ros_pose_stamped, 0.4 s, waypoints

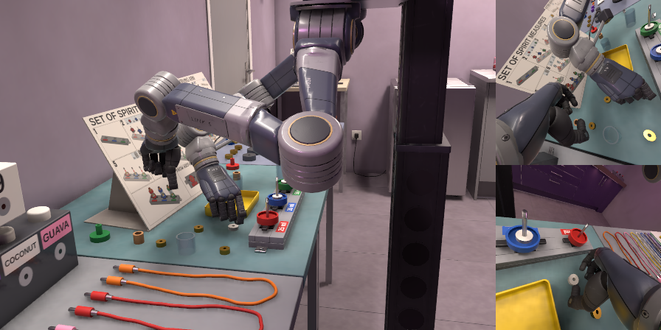R 295 177 18, -7 -8 -99, -72 70 0, 19, tips 17 22 106, 17 71 107, 6 43 74, -10 41 66, -22 39 59. L 393 271 132, 0 0 -100, -50 87 0, 17, tips 17 -24 107, 17 -69 108, 6 -43 74, -10 -40 66, -22 -39 60. Base. Camera -16 1117 447, 26 -92 -28, -96 -26 -4
right_pose: {position: {x: 0.2949, y: 0.1766, z: 0.0177}, orientation: {x: 0.390, y: -0.919, z: 0.021, w: 0.048}}
right_gripper: {position: 0.0195}
right_thumb: {thumb_x: 0.0165, thumb_y: 0.0225, thumb_z: 0.1062}
right_index: {index_x: 0.0169, index_y: 0.0706, index_z: 0.1075}
right_middle: {middle_x: 0.0062, middle_y: 0.0433, middle_z: 0.0738}
right_ring: {ring_x: -0.0097, ring_y: 0.0406, ring_z: 0.0660}
right_little: {little_x: -0.0216, little_y: 0.0390, little_z: 0.0593}
left_pose: {position: {x: 0.3930, y: 0.2710, z: 0.1322}, orientation: {x: -0.257, y: 0.966, z: 0.001, w: 0.000}}
left_gripper: {position: 0.0171}
left_thumb: {thumb_x: 0.0173, thumb_y: -0.0242, thumb_z: 0.1068}
left_index: {index_x: 0.0170, index_y: -0.0692, index_z: 0.1081}
left_middle: {middle_x: 0.0064, middle_y: -0.0434, middle_z: 0.0744}
left_ring: {ring_x: -0.0096, ring_y: -0.0405, ring_z: 0.0658}
left_little: {little_x: -0.0217, little_y: -0.0392, little_z: 0.0598}
base: {forward: 0.0000, left: 0.0000, turn_left: 0.000}

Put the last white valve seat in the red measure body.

right_pose: {position: {x: 0.2941, y: 0.1758, z: 0.0155}, orientation: {x: 0.390, y: -0.919, z: 0.021, w: 0.048}}
right_gripper: {position: 0.0193}
right_index: {index_x: 0.0168, index_y: 0.0701, index_z: 0.1074}
right_middle: {middle_x: 0.0062, middle_y: 0.0433, middle_z: 0.0739}
right_ring: {ring_x: -0.0097, ring_y: 0.0407, ring_z: 0.0655}
right_little: {little_x: -0.0212, little_y: 0.0390, little_z: 0.0595}
left_pose: {position: {x: 0.3931, y: 0.2709, z: 0.1322}, orientation: {x: -0.257, y: 0.966, z: 0.001, w: 0.001}}
left_gripper: {position: 0.0170}
left_thumb: {thumb_x: 0.0174, thumb_y: -0.0243, thumb_z: 0.1068}
left_index: {index_x: 0.0168, index_y: -0.0693, index_z: 0.1078}
left_middle: {middle_x: 0.0064, middle_y: -0.0434, middle_z: 0.0746}
left_ring: {ring_x: -0.0097, ring_y: -0.0397, ring_z: 0.0663}
left_little: {little_x: -0.0215, little_y: -0.0393, little_z: 0.0601}
base: {forward: -0.0002, left: 0.0001, turn_left: 0.000}
